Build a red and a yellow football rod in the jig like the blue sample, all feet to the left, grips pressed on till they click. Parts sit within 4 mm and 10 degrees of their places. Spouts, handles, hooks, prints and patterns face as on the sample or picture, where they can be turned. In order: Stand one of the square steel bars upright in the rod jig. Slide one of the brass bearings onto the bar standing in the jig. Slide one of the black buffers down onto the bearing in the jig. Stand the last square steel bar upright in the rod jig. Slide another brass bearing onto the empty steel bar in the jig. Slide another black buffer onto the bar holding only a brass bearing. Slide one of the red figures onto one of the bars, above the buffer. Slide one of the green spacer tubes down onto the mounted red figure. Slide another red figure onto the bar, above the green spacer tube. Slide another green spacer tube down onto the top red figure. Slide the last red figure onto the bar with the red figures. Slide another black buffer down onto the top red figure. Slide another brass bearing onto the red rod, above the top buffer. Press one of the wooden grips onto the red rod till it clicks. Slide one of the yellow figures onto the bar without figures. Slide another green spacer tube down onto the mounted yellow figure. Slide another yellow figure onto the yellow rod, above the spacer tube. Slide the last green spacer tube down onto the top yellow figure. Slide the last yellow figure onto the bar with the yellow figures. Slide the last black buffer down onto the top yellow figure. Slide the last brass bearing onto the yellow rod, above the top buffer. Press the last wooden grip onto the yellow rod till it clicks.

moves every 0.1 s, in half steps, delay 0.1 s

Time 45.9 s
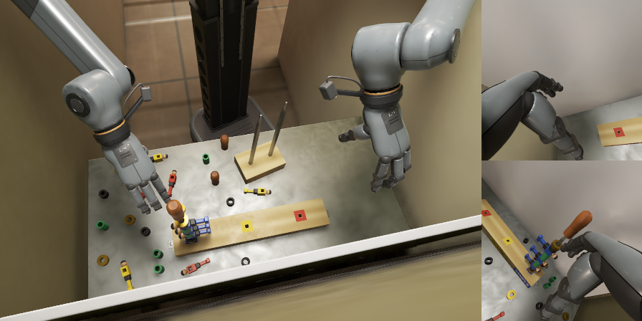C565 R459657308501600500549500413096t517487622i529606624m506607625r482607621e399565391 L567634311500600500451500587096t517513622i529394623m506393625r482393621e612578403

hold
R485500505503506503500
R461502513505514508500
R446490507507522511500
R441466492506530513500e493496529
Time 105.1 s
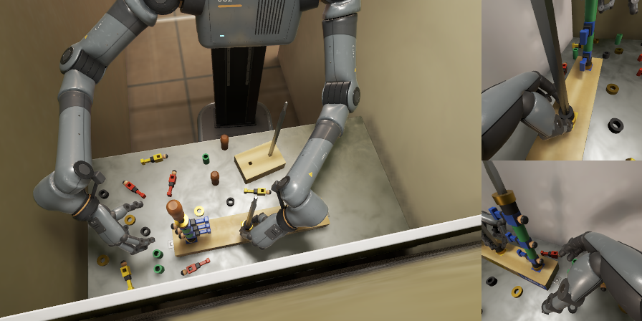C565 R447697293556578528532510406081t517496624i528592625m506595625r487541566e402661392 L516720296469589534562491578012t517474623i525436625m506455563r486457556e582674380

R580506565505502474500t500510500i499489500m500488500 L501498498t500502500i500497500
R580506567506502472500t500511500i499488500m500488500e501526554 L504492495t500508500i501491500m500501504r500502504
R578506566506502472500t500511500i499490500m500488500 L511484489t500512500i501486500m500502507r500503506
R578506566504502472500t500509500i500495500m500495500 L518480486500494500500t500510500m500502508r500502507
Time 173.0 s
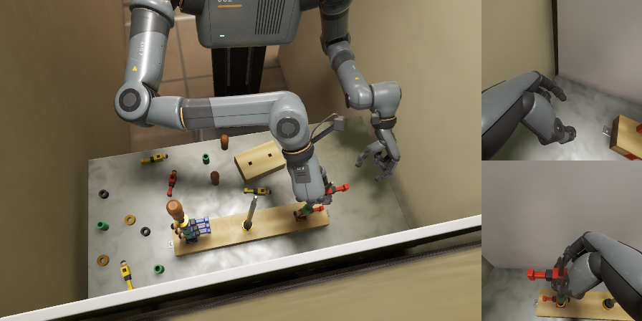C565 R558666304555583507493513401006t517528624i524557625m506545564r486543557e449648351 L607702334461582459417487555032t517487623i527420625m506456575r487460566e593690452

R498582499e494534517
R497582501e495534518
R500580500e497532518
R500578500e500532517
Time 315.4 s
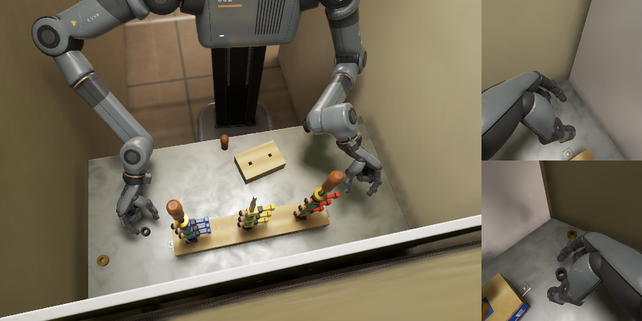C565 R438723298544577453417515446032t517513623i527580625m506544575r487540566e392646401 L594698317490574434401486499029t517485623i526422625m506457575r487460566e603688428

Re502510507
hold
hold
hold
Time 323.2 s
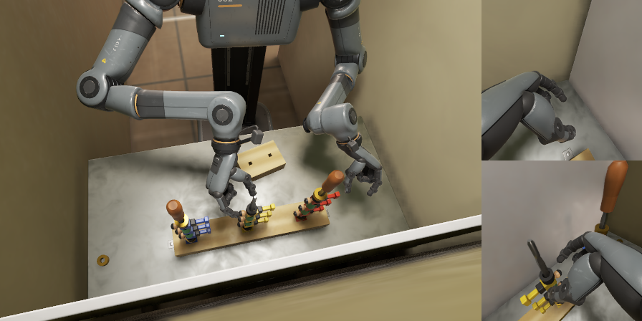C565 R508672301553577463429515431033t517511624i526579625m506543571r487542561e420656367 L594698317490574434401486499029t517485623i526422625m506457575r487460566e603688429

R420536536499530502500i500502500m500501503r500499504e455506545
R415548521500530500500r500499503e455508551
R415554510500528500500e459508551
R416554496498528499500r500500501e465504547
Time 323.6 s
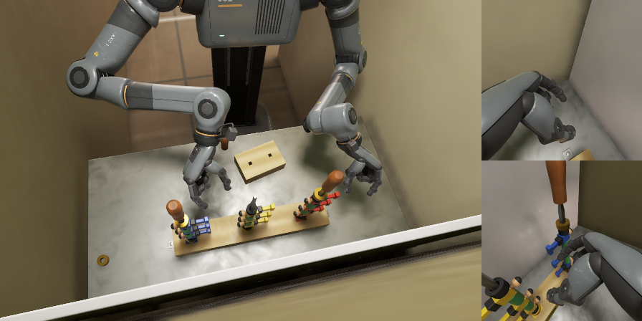C565 R490680307543577453416515448036t517510624i527582625m506544574r487540566e411658376 L594698317490574434401486499029t517485623i526422625m506457575r487460566e603688429

R418556486498528499500e472502541
R421556478498526499500e479504537
R422556475497524501500e489522541
R421554470497522501500e501538543
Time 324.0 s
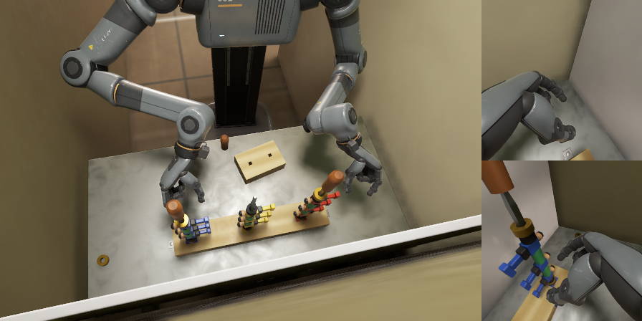C565 R472692303534576444408515465036t517510624i527582625m506544575r487540567e405659386 L594698317490574434401486499029t517485623i526422625m506457575r487460566e603688429

R422552468498520499500e506540541
R423550466498520499500e512540537
R421550466499518502500e510526525
R418548467501516503500e502508511
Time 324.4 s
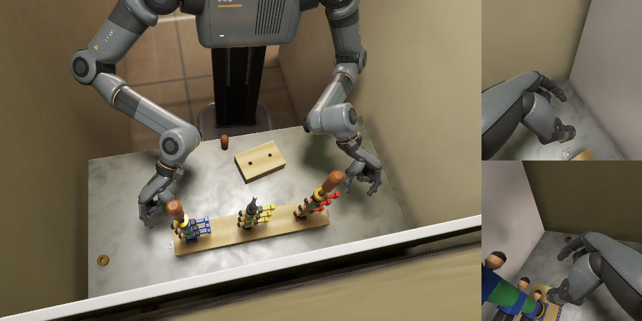C565 R455703296525575439403515479036t517510624i527582625m506544575r487540567e406667394 L594698317490574434401486499029t517485623i526422625m506457575r487460566e603688429

R417544466504516501500e495496502
R414540467506514502500e494494498
R412538467506512502500e495492496
R411538468507510503500e497490492
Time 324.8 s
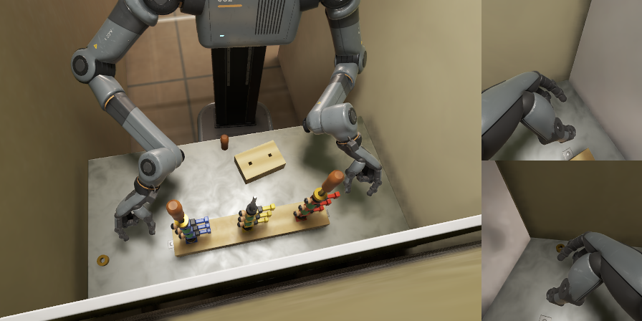C565 R436713288518577439402514490036t517510624i527582625m506544575r487540567e405667396 L594698317490574434401486499029t517485623i526422625m506457575r487460566e603688428

R411534470507508503500e498488489
R411532470509506504500e499488487
R413532471512504502500e501490481
R426532474510504502500e506494479
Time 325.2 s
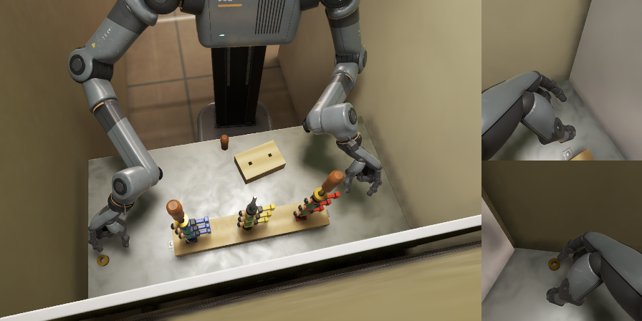C565 R417720281513582444401513496036t517510624i527582625m506544575r487540567e405665393 L594698317490574434401486499029t517485623i526422625m506457575r487460566e603688429

R445528481507504503500
R471516491
hold
hold
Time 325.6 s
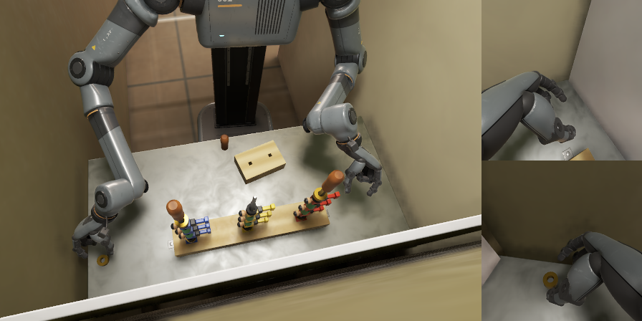C565 R407725278511584447401512498036t517510624i527582625m506544575r487540567e406664389 L594698317490574434401486499029t517485623i526422625m506457575r487460566e603688429

hold
R502516490t500502500i500498500
R503532480t500504500i500495500
R505534481t500504500
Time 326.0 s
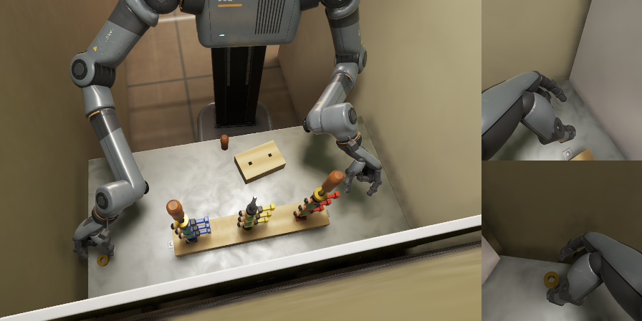C565 R407727276511584447401512499035t517511624i527581625m506544575r487540567e407665389 L594698318490574434401486499029t517485623i526422625m506457575r487460566e603688429

R504528489t500504500i500495500
R501522496t500503500i500495500
R500518500t500503500i500495500
R498512499t500504500i500494500
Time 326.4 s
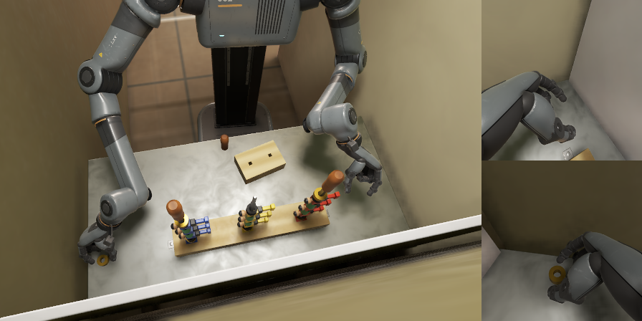C565 R408733274511584447401512499028t517515624i526575625m506544575r487540567e412668386 L594698317490574434401486499029t517485623i526422625m506457575r487460566e603688429

Rt500504500i500494500
R502506501t500504500i500494500
Rt500504500i500494500
Rt500505500i500494500
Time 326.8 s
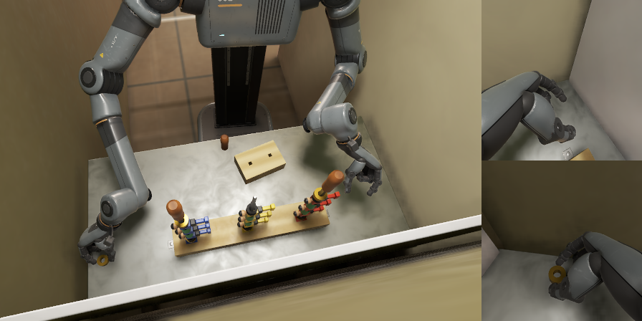C565 R407734274510584447401511499020t517520624i526569625m506544575r487540567e412668385 L594698317490574434401486499029t517485623i526422625m506457575r487460566e603688429

Ri499493500
Rt499505500i499493500
R502504501t500504499i500494498
R502498501t501510498i499489496m500500498r500500498
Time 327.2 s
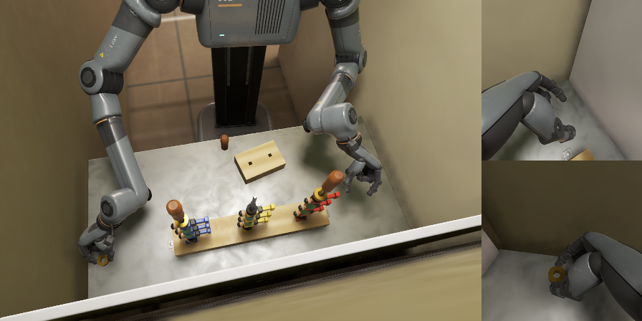C565 R407734274510584447401511499016t516523624i525565626m506544575r487540567e412668386 L594698318490574434401486499029t517485623i526422625m506457575r487460566e603688429

R502490501t502515496i499485494m500500497r500500497
R500476500t502514497i499487496
R502462501500498500500t502508498i499492497m500500497r500500497
R509450504502490501500t503506499i499494498m500500497r500500497e473476509
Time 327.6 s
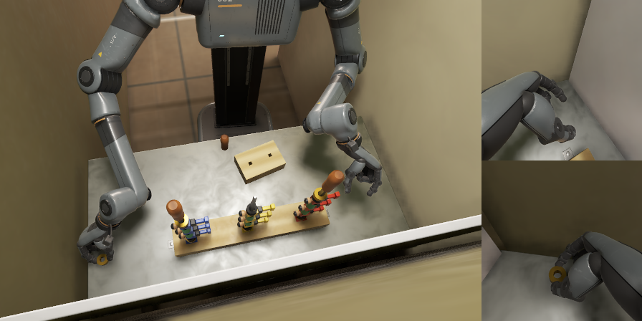C565 R408731274511584447401512498014t515524623i525564625m506544572r487540564e412668386 L594698317490574434401486498029t517485623i526422625m506457575r487460566e603688429

R523442507502480501500t503508499i499492498m500500497e464470516
R544436514502476501500t503510498i499490497m500500497r500500497e464472521
R562434522503476499500t503512498i499488497m500500497e471476519
R576434525502480501500t503513497i499486495m500500497r500500497e477478515
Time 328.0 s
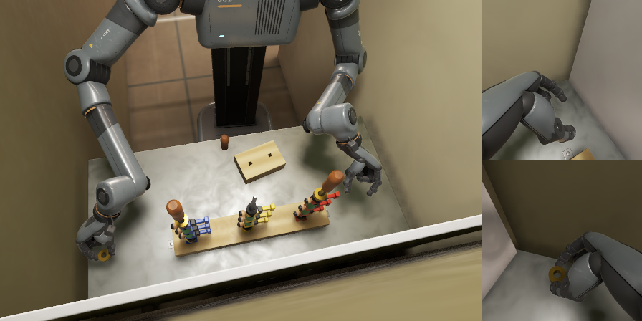C565 R415718276518585450402511485014t516523623i525564625m506544568r487540561e405662389 L594698317490574434401486499029t517485623i526422625m506457575r487460566e603688428

R581438529502482501500t503514497i499485495m500500497r500501497e484482509
R584444532502482501500t503515496i499485494m500500497e488486508
R582446533503482499500i499485495m500501498e492490505
R580446537501484498500r500501499e492492503
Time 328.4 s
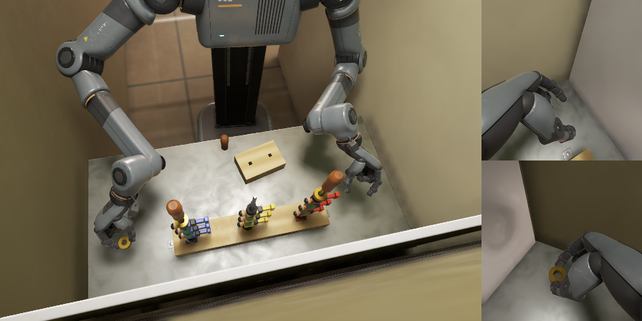C565 R433705283523586454405511471014t516524623i525564625m506544564r487541557e401658392 L594698317490574434401486499029t517485623i526422625m506457575r487460566e603688428

R581446541500484500500e493492502
R580446543500484500500e496492500
R578444542499482497500e498492499
R576442542499482497500e500494496
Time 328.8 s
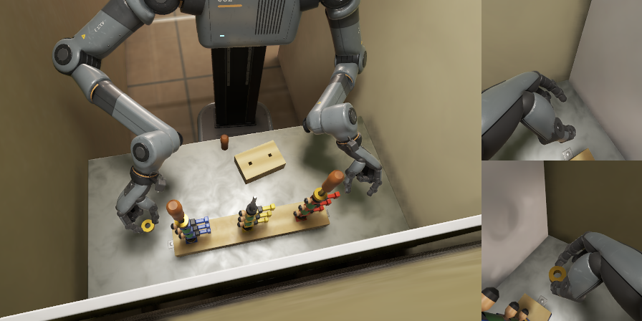C565 R450694293529585457409511460014t516524623i525564625m506545564r487542557e400657392 L594698317490574434401486499029t517485623i526422625m506457575r487460566e603688428

R574442541499480497500e502496490
R576440535499480497500e507496481
R577436529498480499500e513496473
R575432522498478499500e518494464
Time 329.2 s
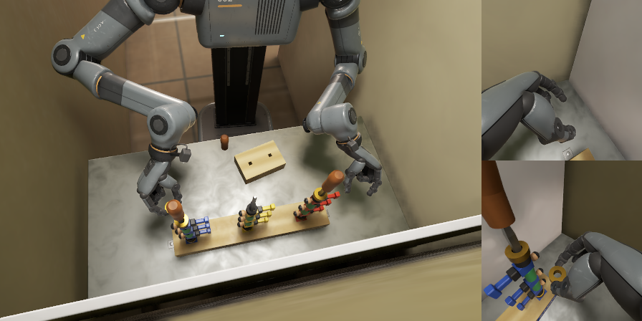C565 R466681301536585461416511447014t516524623i525564625m506545564r487542557e400656390 L594698317490574434401486499029t517485623i526422625m506457575r487460566e603688428

R573430515501476498500e520494458
R574428507501476498500e528490449
R573426500500476500500
R573426494500476500500
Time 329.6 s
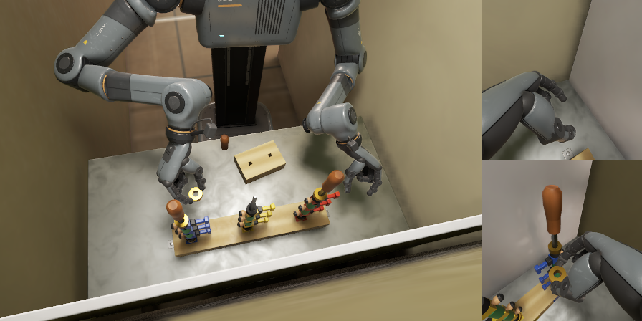C565 R482666305543584467426511433014t516524623i525564625m506545564r487542557e405654381 L594698317490574434401486498029t517485623i526422625m506457575r487460566e603688428

R573426487500474500500
R574428481500472500500
R571432478500472500500
R559448480500474500500e535472458
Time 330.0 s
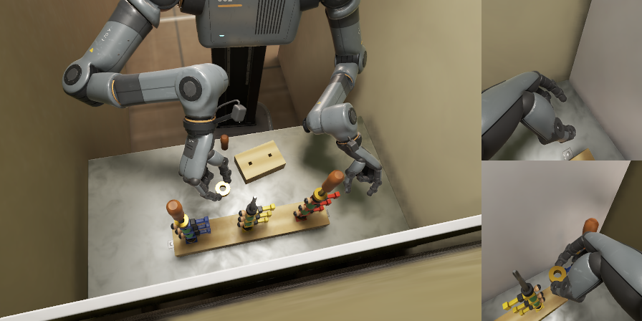C565 R498650302548585476441511420014t516524623i525564625m506545564r487542557e415650368 L594698317490574434401486498029t517485623i526422625m506457575r487460566e603688428

R545466483500478500500e523478472
R525484490501488498500
hold
Rt505515497r500501500
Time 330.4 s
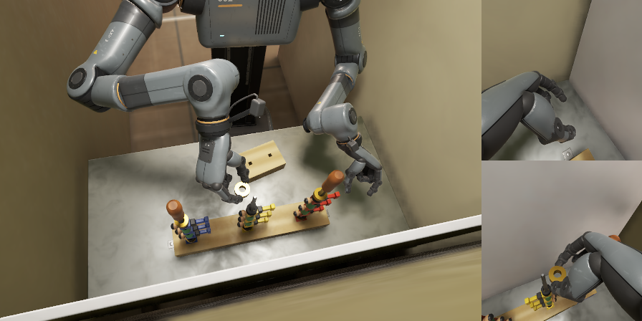C565 R507644299550585483451512413014t516524623i525564625m506545564r487542557e421646361 L594698317490574434401486498029t517485623i526422625m506457575r487460566e603688429

R500500500498500499500
R500500500
hold
R503500499
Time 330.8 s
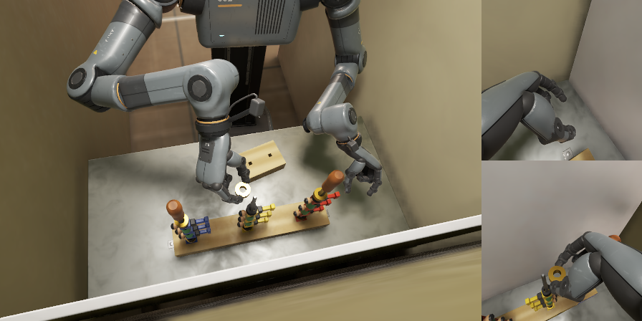C565 R507644299551584482451511413014t518524623i525564625m506545564r486543557e421646361 L594698317490574434401486499029t517485623i526422625m506457575r487460566e603688429

R523500491
R540502485
R535504486
R518506492
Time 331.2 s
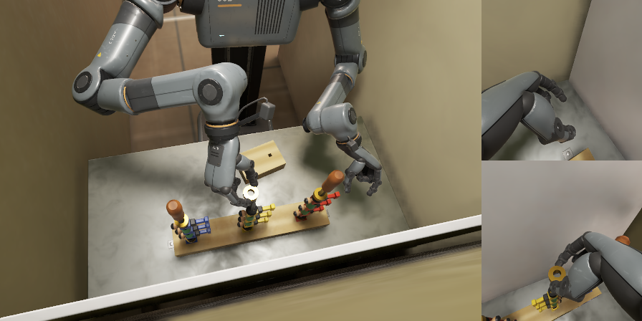C565 R512645297551584482451511413014t518524623i525564625m506545564r486543557e425646359 L594698317490574434401486499029t517485623i526422625m506457575r487460566e603688429

R505510498
R499518502
R497528501
R500540500
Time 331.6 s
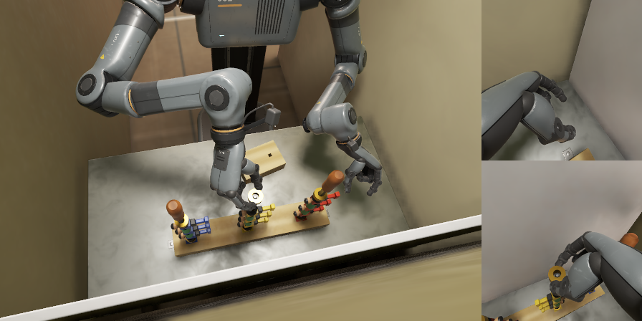C565 R513648297551584482451511413014t518524623i525564625m506545564r486543557e427647358 L594698317490574434401486499029t517485623i526422625m506457575r487460566e603688429

R500556500t502515497
R499572502e488524519
R499564502e487518517
R500548500t503513497i499487495
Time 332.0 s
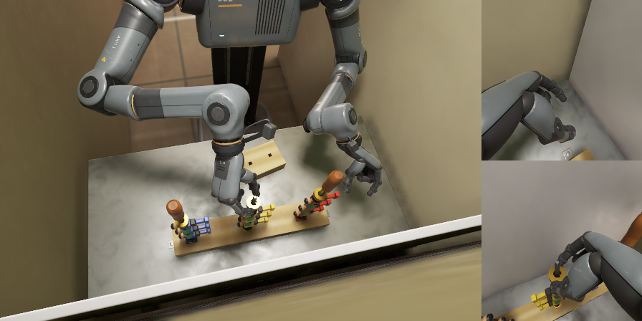C565 R514661297551584482451511413014t517524623i525564625m506545564r486543557e425651361 L594698317490574434401486499029t517485623i526422625m506457575r487460566e603688429

R500536500t503508499i499491498
R500528500t503506499i499493498
R500516500
hold
